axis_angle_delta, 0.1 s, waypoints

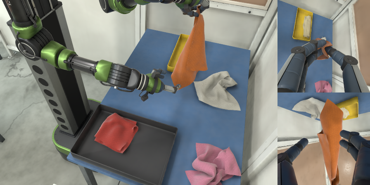R 565 -75 236, 41 79 -46, -89 46 0, 69, tips 0 -44 145, 12 43 146, -12 43 146. L 602 64 480, 26 68 -68, 94 -1 35, 0, tips 0 6 145, 12 -3 146, -12 -4 148. Base. Camera 682 -713 892, -24 61 -75, 93 37 0

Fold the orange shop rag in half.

right position: 2.3 2.1 0.2; rotation: -0.86 0.52 -0.03 2.7; gripper: 7.0; thumb: 0.0 0.0 0.0; index: 0.0 0.1 0.0; middle: 0.0 0.0 0.0
left position: 0.0 0.0 0.0; rotation: -0.99 0.15 -0.03 0.7; thumb: 0.0 -2.3 -1.3; index: 0.0 1.5 -0.8; middle: 0.0 2.0 -1.1
base: 0.0 0.0 0.0
